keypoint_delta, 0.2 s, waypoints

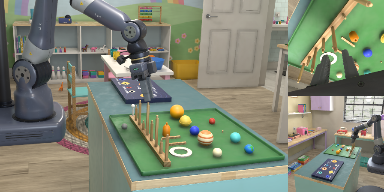R 27 359 1198, 24 97 -8, 32 -1 95, 26. Base. Camera 523, 1 29 96, 100 -3 0

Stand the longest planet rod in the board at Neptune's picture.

R500510500499501501499501501 B500500500
